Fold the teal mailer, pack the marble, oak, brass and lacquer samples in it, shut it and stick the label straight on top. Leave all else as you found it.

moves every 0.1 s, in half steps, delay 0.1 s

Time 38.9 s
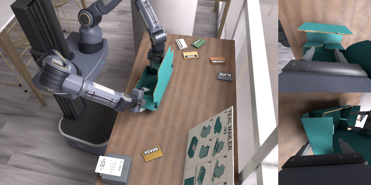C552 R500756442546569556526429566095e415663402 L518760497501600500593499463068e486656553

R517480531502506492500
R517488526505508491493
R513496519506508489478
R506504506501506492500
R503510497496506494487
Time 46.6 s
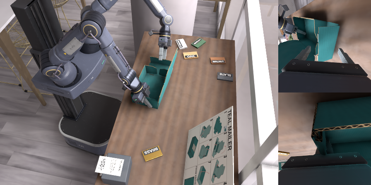C552 R506773442549585481536500593009e446652463 L525758513487570430526571566095e485664589

L490534467
L493524470501498498500
L493502470499496496500
L493476468497494495500
L493462470498494493500
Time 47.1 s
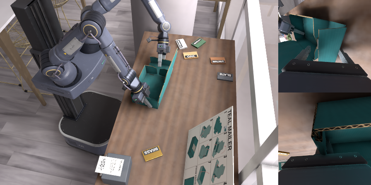C552 R506773442549585481536500593009e446652462 L523764505491570429525571566095e489668586

L495458471498494493500
L493464468497494495500
L492468466497494495497
L493474464496494494500
L493480464494494494500
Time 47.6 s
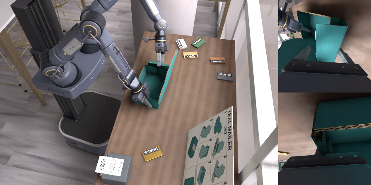C552 R506773442549585482536499593009e446652462 L521754498498569428524571567096e485662584

L495488469491494495500
L497496478489494496476
L501504490493492496500
L504512499500492494480
L504516499507494490500
